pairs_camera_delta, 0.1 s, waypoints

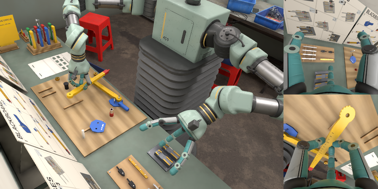R -287 -45 1048, -12 73 67, -84 -43 32, 17, tips 0 -24 147, 9 9 143, -10 9 143. L 54 155 658, -80 59 8, -58 -74 -33, 142, tips 0 82 147, 71 -41 147, -71 -41 147. Base. Camera 1586, 10 -74 -67

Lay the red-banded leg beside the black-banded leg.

R: position x=+44 y=+1 z=+6 rotation rx=+4.9 ry=-33.2 rz=-30.9 grip=-16 thumb thumb_x=+0 thumb_y=+21 thumb_z=-10 index index_x=+2 index_y=-13 index_z=-2 middle middle_x=-1 middle_y=-13 middle_z=-3 | L: position x=+0 y=+0 z=+0 rotation rx=+0.0 ry=+0.3 rz=+0.2 | base forward=+0 left=+0 turn_left=+0.0
